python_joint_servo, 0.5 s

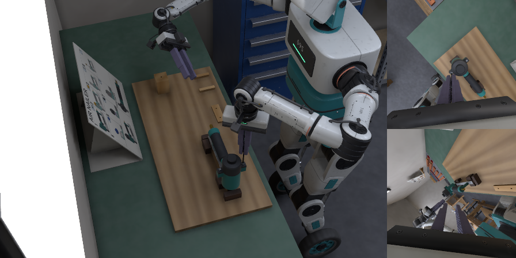R joints 87 48 -89 75 -20 72 52, 510 -99 252, -15 94 -31, -70 -32 -63, 26. L joints 121 52 -103 102 111 -98 -73, 435 265 242, -1 0 -100, 85 -53 -1, 4. Torso joints 392. Base. Camera 817 1167 1487, -16 -63 -76, -96 27 -3
right.servo_j([1.511, 0.840, -1.549, 1.310, -0.356, 1.263, 0.908])
right.gripper.move(0.026)
left.servo_j([2.105, 0.916, -1.803, 1.785, 1.929, -1.703, -1.270])
left.gripper.move(0.004)
torso.move(0.392)
base.move(0.000, 0.000, 0.000)

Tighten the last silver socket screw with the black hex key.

left.servo_j([2.097, 0.927, -1.787, 1.799, 1.918, -1.701, -1.369])
